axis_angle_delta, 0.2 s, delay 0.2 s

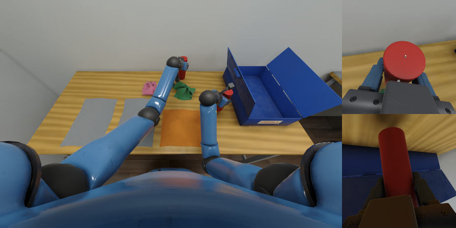R 536 -316 142, 47 -67 -57, 82 57 0, 57. L 818 -85 162, 76 -31 -57, -38 -93 0, 57. Base. Head 0 58. Camera 101 0 666, 53 0 -85, 0 -100 0

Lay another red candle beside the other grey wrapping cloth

right position: -0.1 0.0 3.1; rotation: 0.04 -0.98 -0.21 0.2; gripper: 5.2
left position: -0.1 0.0 3.1; rotation: -0.33 -0.94 0.00 0.1; gripper: 5.2
base: 0.0 0.0 0.0
